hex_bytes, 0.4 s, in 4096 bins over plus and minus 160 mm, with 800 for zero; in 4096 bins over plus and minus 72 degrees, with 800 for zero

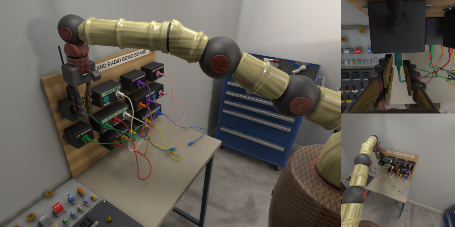R -300 400 678, -10 99 6, 55 0 84, 19. Camera 743, 0 52 86, 100 -1 0

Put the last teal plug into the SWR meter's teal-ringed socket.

6E693C57080080280ED2C
